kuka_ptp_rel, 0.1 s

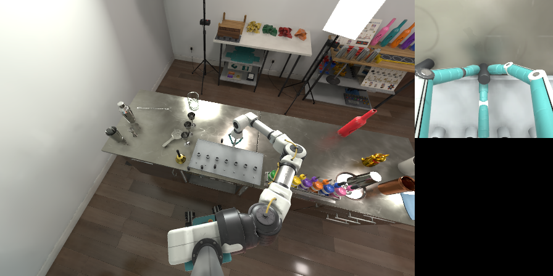R joints 68 50 -85 71 -100 74 -13, 576 -325 29, 0 0 -100, -82 -57 0, 13, tips 0 -14 199, 11 7 199, -10 5 199. Torso joints 537. Base. Camera 41 -22 1145, 49 -8 -87, -17 -98 0

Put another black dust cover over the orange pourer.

PTP_REL {A1 0.81, A2 0.98, A3 0.23, A4 1.48, A5 0.21, A6 1.07, A7 0.39}
GRIP(0.0)
